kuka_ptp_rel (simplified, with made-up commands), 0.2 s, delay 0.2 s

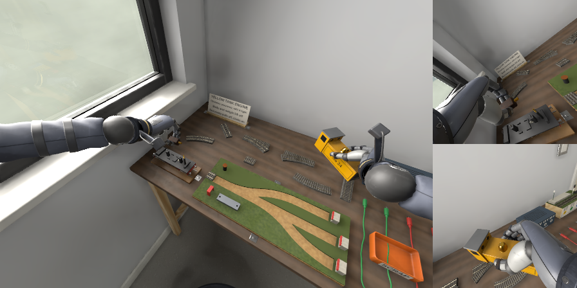R joints 19 83 -37 133 13 -74 154, 502 -398 192, 74 20 -64, 26 -96 0, 41, tips 16 14 124, 22 70 125, 4 70 125, -12 71 122, -28 78 109. L joints 96 53 -113 110 39 -30 60, 593 154 163, 26 -14 -96, -83 47 -29, 14, tips 16 -30 124, 23 -60 126, 7 -59 126, -10 -43 56, -22 -41 51. Torso joints 749. Base. Camera 131 0 612, 70 0 -72, 0 -100 0

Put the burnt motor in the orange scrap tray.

R: PTP_REL {A1 0.04, A2 -0.10, A3 0.00, A4 0.01, A5 -0.02, A6 -0.10, A7 -0.08}
R: GRIP(25.8)
L: PTP_REL {A1 -11.88, A2 0.37, A3 9.61, A4 2.25, A5 -19.89, A6 -2.11, A7 10.90}
L: GRIP(0.0)
